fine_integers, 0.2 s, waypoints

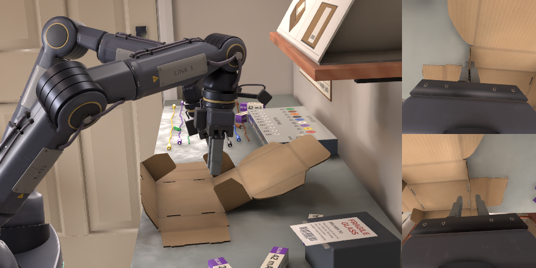R 522 -111 104, -12 -1 -99, 1 -100 0, 31. L 550 99 48, 23 0 -97, 0 -100 0, 2. Base. Camera 403 -1260 483, 8 96 -26, 99 -10 -5
52190,-11116,10356,31310,124,-1911,3063,55044,9902,4813,-31181,35,-3691,213,0,0,0

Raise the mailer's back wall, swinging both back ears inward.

52211,-11048,10194,31308,126,-1900,1963,54082,9939,4854,-30585,163,-7245,0,1,2,-1
